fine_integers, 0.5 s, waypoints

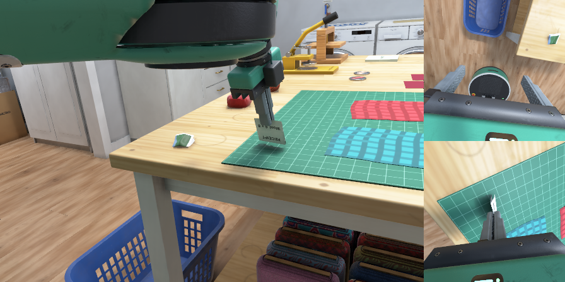R 802 -374 848, 29 -5 -96, 94 -15 30, 2. L 695 56 1038, 0 0 -100, 0 -100 0, 110. Camera 213 -610 1043, 80 49 -35, 50 -86 -9
80181,-37411,84794,22046,18774,2777,159,69521,5587,103812,-31398,-13,41,11000

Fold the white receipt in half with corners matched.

80086,-37440,84210,19752,16764,5664,31,69527,5603,103797,-31393,-11,28,11000
